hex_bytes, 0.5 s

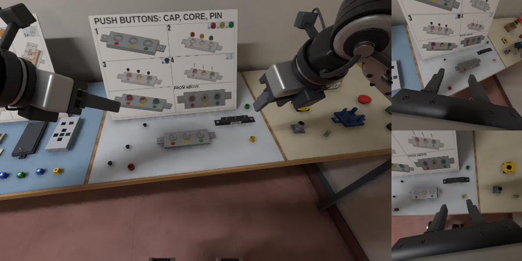R 160 263 298, -12 90 41, 96 0 28, 45. L -184 235 268, 36 75 55, 90 -11 -43, 57. Base. Head 0 50. Camera 445, 0 77 64, 100 0 0

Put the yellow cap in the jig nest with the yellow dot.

80080180A7F07EA7EF9746A96EB82EAE059C56D987800800800800800
